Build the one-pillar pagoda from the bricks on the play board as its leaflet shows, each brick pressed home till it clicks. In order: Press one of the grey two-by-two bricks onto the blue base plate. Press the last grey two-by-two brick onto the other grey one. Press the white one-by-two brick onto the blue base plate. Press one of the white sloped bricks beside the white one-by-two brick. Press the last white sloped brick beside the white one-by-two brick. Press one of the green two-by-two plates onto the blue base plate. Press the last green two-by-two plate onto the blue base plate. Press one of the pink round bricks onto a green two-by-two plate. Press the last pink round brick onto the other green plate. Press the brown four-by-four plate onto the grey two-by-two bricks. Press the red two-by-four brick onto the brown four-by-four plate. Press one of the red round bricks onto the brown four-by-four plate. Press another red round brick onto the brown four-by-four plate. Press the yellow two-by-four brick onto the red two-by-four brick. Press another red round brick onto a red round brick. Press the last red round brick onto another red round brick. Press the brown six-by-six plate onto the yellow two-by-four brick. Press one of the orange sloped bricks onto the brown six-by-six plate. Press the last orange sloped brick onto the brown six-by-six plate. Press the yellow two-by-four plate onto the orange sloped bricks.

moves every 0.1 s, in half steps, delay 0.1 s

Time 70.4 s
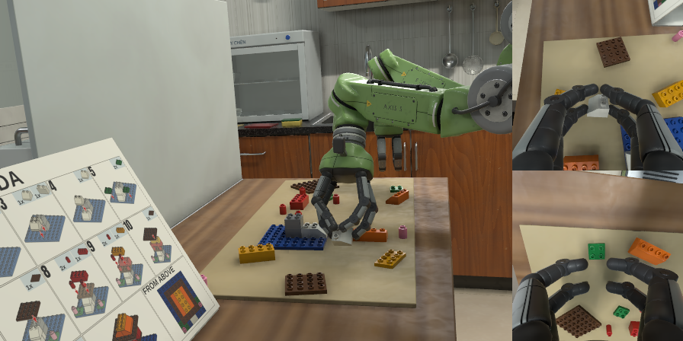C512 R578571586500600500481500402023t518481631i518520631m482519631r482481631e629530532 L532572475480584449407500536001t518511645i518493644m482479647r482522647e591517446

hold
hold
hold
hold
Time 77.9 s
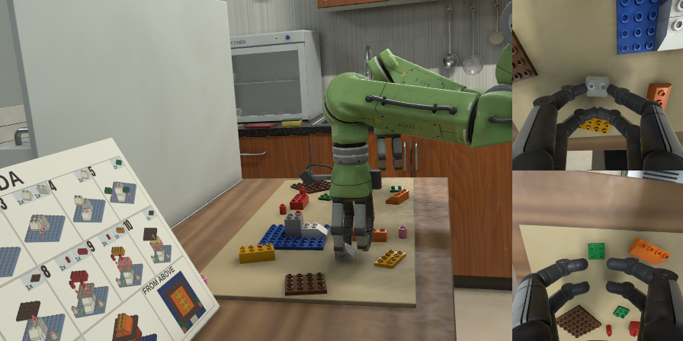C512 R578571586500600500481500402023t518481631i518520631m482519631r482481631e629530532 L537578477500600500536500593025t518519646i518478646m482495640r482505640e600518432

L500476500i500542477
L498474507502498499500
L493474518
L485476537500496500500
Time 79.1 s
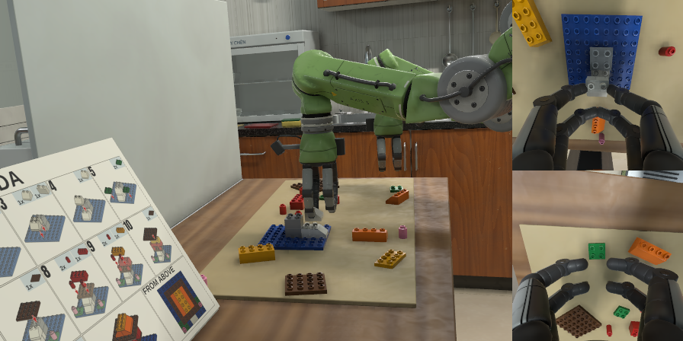C512 R578571586500600500481500402023t518481631i518520631m482519631r482481631e629530532 L526569505500600499524501597024t518519646i518478646m482495641r482505641e581512452

hold
hold
L497504500500500503500
L493508501
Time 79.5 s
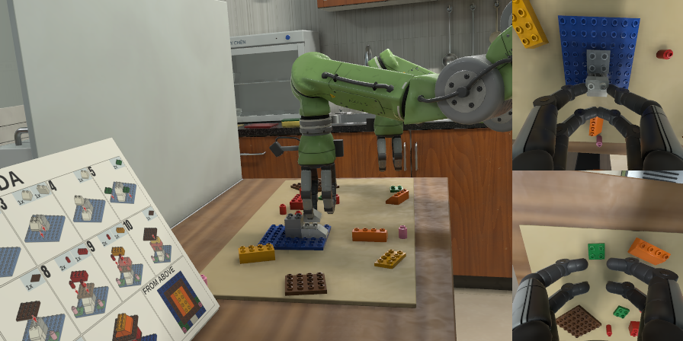C512 R578571586500600500481500402023t518481631i518520631m482519631r482481631e629530532 L525570506499600500524501597024t518519646i518478646m482495641r482505641e581513452

L494508499
L499506498
L499506498
L500506497
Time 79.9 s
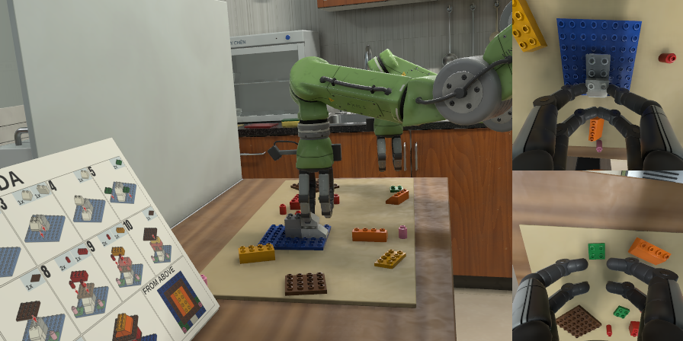C512 R578571586500600500481500402023t518481631i518520631m482519631r482481631e629530532 L525572506500600500524501597024t518519646i518478646m482495641r482505641e581513452

hold
hold
L502508496
L502514496
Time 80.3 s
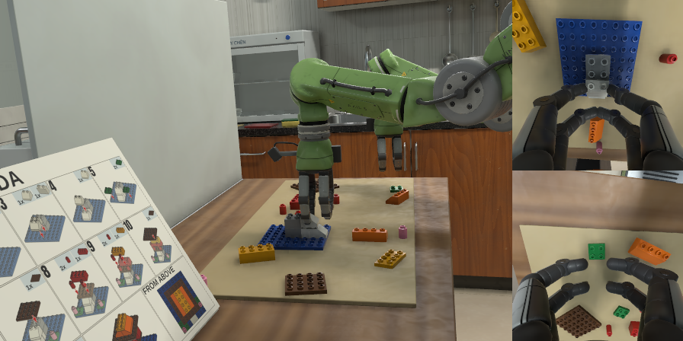C512 R578571586500600500481500402023t518481631i518520631m482519631r482481631e629530532 L525572506499600500524500597024t518519646i518478646m482495641r482505641e581513452

L504518495
L504522495
L504518495
hold
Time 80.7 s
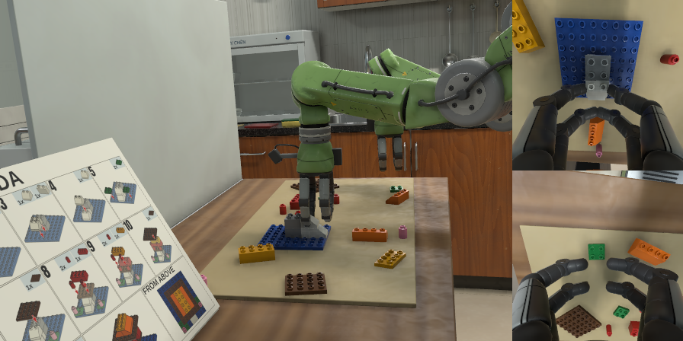C512 R579571586500600500481500402023t518481631i518520631m482519631r482481631e629530532 L525573506498600500524500597024t518519646i518479646m482495641r482505641e581514452

L504510495
L502504496499500498500
L502504496
hold
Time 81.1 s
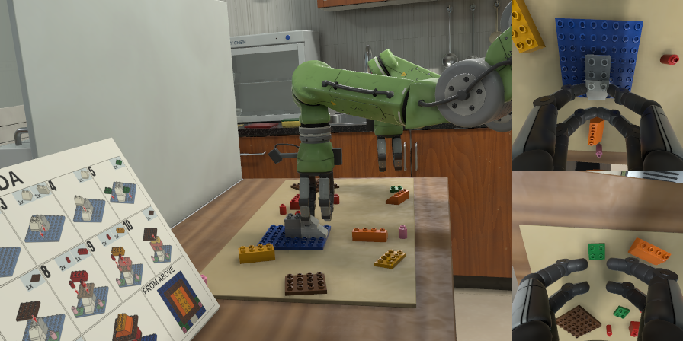C512 R578571586500600500481500402023t518481631i518520631m482519631r482481631e629530532 L525573506498600500524501597024t518519646i518479646m482495641r482505641e581514452

L502504496
hold
R500502497 Lt500477490i500532485m500517490r500483490
R497522500 L502502496t500492497i500512496m500506497r500494497
R494542502 Lt500501500i500500501m500499500r500501500
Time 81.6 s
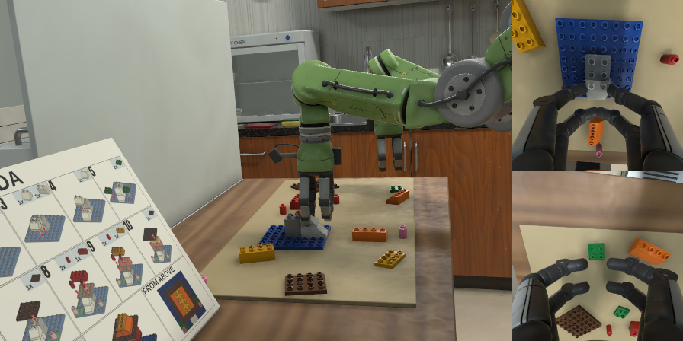C512 R578572586500600500481500402023t518481631i518520631m482519631r482481631e629530532 L525573506498600500524501597025t518519646i518478646m482495641r482505641e581514452

R496540501 Lt500501500i500499500
R500532497 Lt500501500i500499500m500499500r500501500
R503522498 L503496498t500501500i500498500m500498500r500501500
R503516498 L503490498t500505500i500495500m500492502r500508502
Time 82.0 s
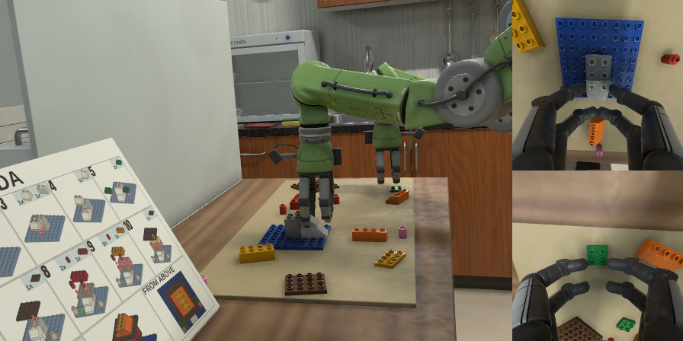C512 R577581587500600500481500402023t518481631i518520631m482519631r482480631e629530531 L525573506499600500524501597030t518522646i518476646m482493641r482508641e581514452

R500510497 Lt500508500i500493500m500485503r500515503
R500504497 Lt500505500i500496500m500484504r500516504
R502502499 L499498498t500501500i500499500m500488503r500512503
R502500499 Li500501500m500493502r500507502
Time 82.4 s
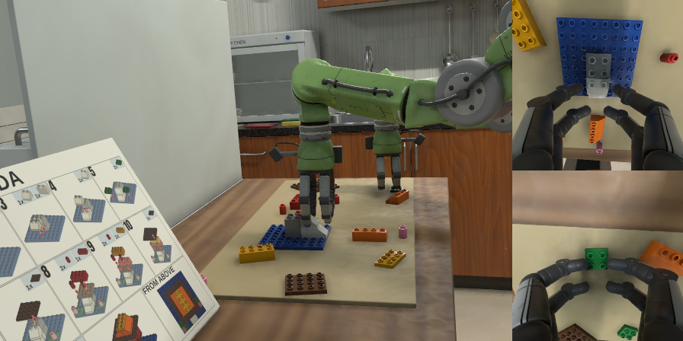C512 R577583587500600500481500402023t518481631i518520631m482519631r482480631e630530531 L525572505499600500524501597042t518529646i518471647m482476645r482524645e581513452

Lm500496501r500504501
hold
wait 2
R502498496
hold
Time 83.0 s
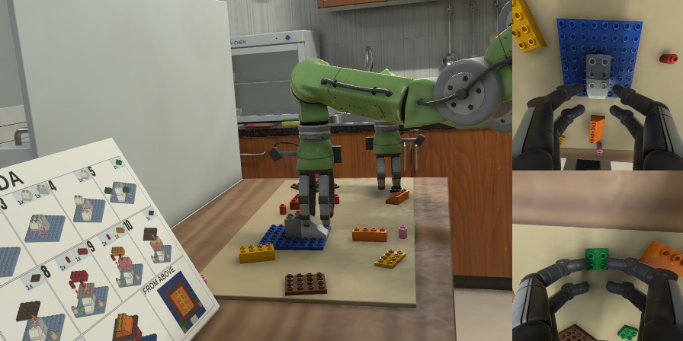C512 R577583587500600500481500402023t518481631i518520631m482519631r482480631e630530531 L525572506499600500524501597041t518528646i518472647m482473646r482527646e581513452

hold
hold
Rt500505500i500495500m500495500r500505500 L502490499
R502500499 L503480498
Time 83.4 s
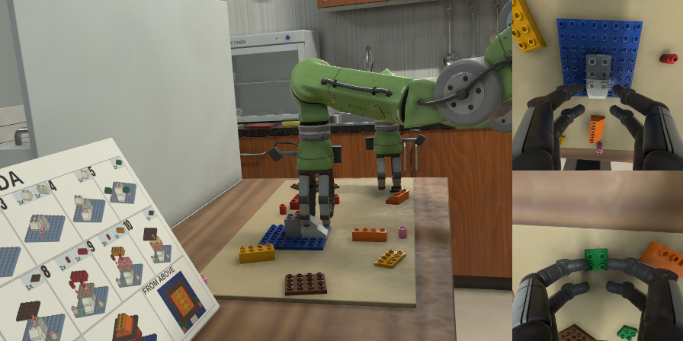C512 R577583587500600500481500402018t518483631i518517631m482517631r482483631e630530530 L525571506499600500524501597040t518528646i518472647m482473646r482527646e581513452

Rt500505500i500495500m500495500r500505500 L510474490500496500500
Rt500499500i500499500m500495500r500505500 L520476480500490500500
Rt500500499i500496498m500498499r500502499 L536482465502478499500
Rt500501498i500495497m500497498r500503498 L554488448502468499500
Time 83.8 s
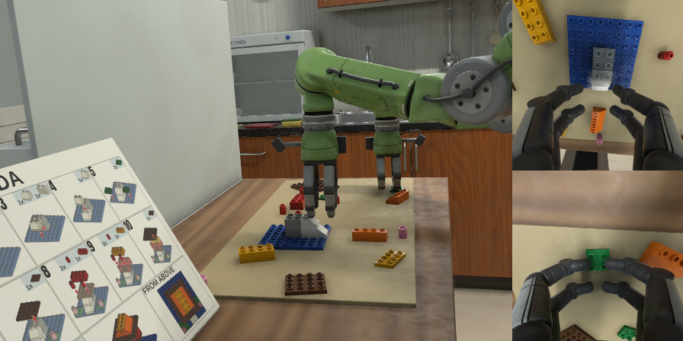C512 R577583587500600500481500402017t518483631i518516631m482512630r482487630e630530530 L530566500499600501512499599040t518528646i518472647m482473646r482527646e585514448

R500496497t500502498 L569496432499460498500
R500492497t500504498i500494498m500497499r500503499 L581500422499452498500
R502486499 L586502415499448498500
R500480497500502500500 L588504414500448497500
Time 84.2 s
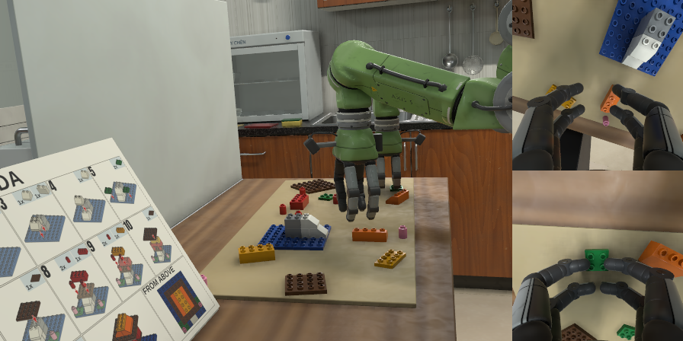C512 R578581586500600500481500402016t518483631i518516631m482509629r482490629e630530531 L548566483498600501476499597040t518528646i518472647m482473646r482527646e601517432

R494472489500506500500 L586504415500446497500
R486466478500512500500 L583504418498448497500
R472470464500524500500 L573506428498454497500
R457480447500536500500 L562508439499462498500
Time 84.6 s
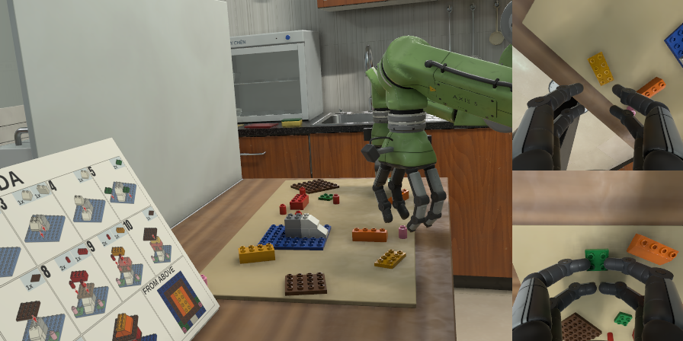C512 R574575582500600501471501404016t518484631i518516631m482509629r482491629e629530530 L563566469499600501446499584040t518528646i518472647m482473646r482527646e618517416

R445492432500546500500 L544508459499474498500
R436498421498554501500 L526508475499486498500
R431500414498558501500 L513506487499494498500
R430500413498558501500 L504500495499498498500
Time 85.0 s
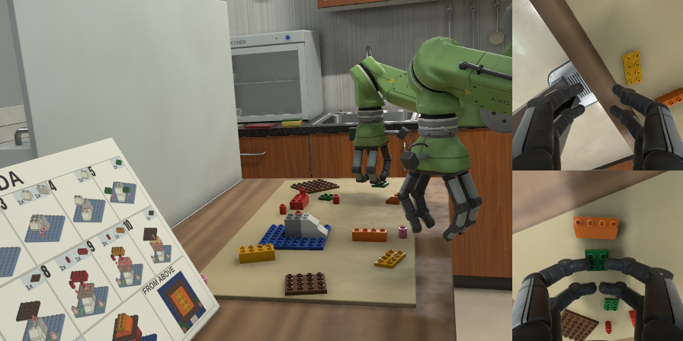C512 R558574563501600501432501426016t518484631i518516631m482509629r482491629e625530528 L569568462500600500435499576040t518528646i518472647m482473646r482527646e625516410

R430498413498560501500 L502500499
R431498414498562501500
R431498414498564501500
R430498413500564503500
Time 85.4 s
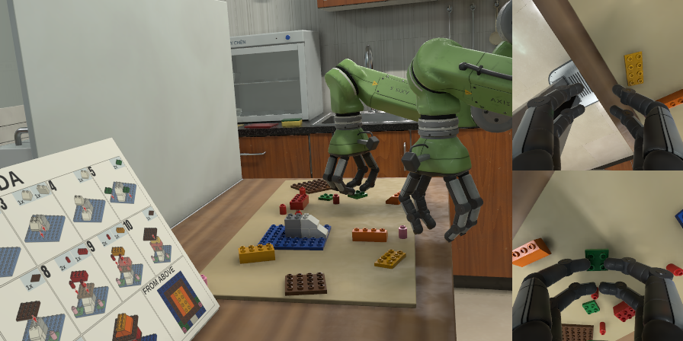C512 R545574547501600501408501460016t518484631i518516631m482509629r482491629e617528527 L569568462500600500435500576040t518528646i518472647m482473646r482527646e625516410

R430498413498566504500
R432498416497566502500
R441500427498558501500
R452500441500548503500
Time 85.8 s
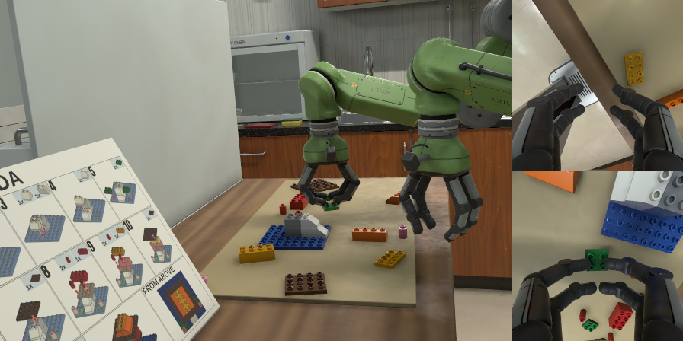C512 R530575529501600501400501506016t518484631i518516631m482509629r482491629e605524523 L569568462500600500435500576040t518528646i518472647m482473646r482527646e625516410

R467504457498534504500
R482510476497522502500
R493516491498510501500
R499516498
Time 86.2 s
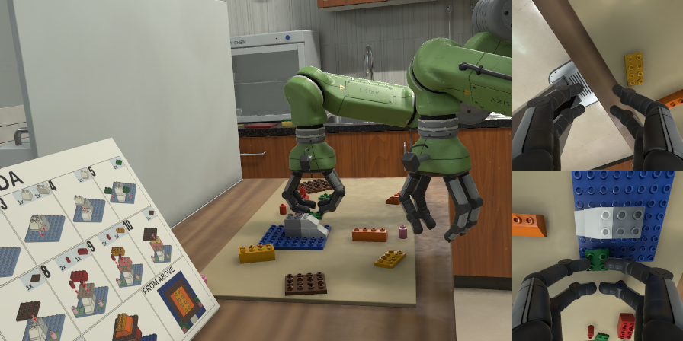C512 R525577522501600500403500525016t518484631i518516631m482509629r482491629e601523521 L569568462500600500435500576040t518528646i518472647m482473646r482527646e625516410

R501510502
hold
hold
hold
hold
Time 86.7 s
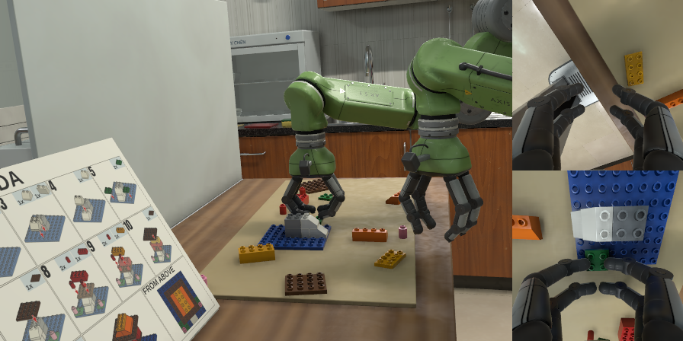C512 R525578522500600500403500524016t518484631i518516631m482509629r482491629e601523521 L569568462500600500435500576040t518528646i518472647m482473646r482527646e625516410

hold
L501498502
R502498503
Rt500503499i500494497 L501500502
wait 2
Lm500499500r500501500
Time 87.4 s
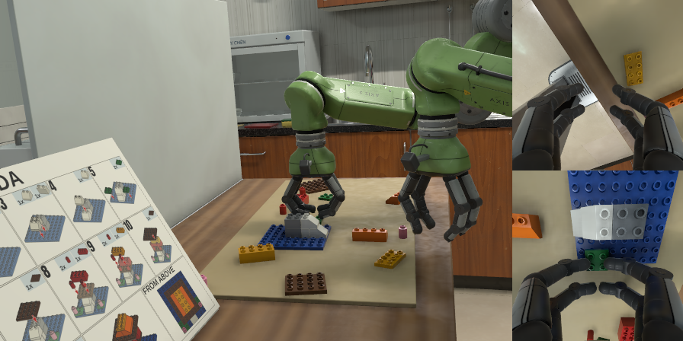C512 R525578523500600500403500524016t518483631i518516631m482509629r482491629e602523521 L569568462500600500435500576040t518528646i518472647m482473646r482527646e625516410

Lt501507502i500494502m500493502r500507502
Lt501521504i500479504m500478504r500522504
Lt500536502i500464502m500464502r500534502
Lt500533499i500463498m500463498r500536498
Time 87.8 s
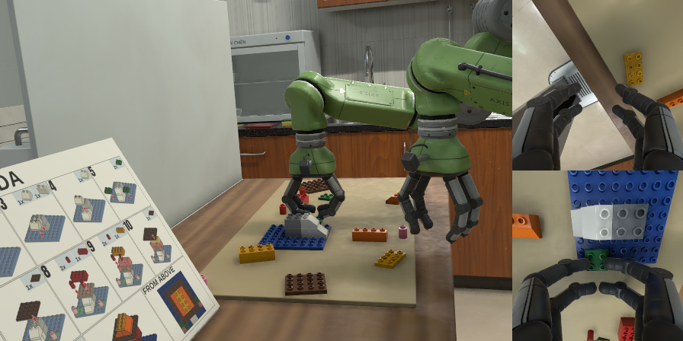C512 R525578523500600500403500524016t518483631i518516631m482509629r482491629e602523521 L569568462500600500435500576083t519550650i518451651m482451651r482548650e625516410

Lt500523496i500475496m500475496r500526496
Lt500511497
hold
hold
